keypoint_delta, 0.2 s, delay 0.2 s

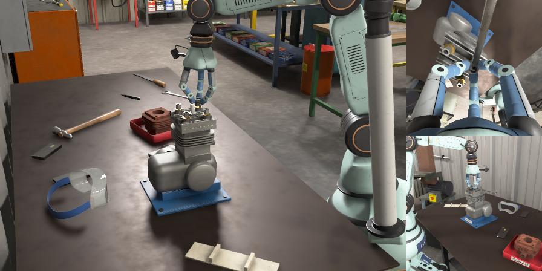R -15 440 1227, -5 100 -5, 91 6 40, 15, tips 0 -17 146, 14 7 146, -12 6 146. Base. Camera 711, 0 41 91, 100 0 0

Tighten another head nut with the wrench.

R503501497510501509483499497t501516491i485486489m509493495 B500500500
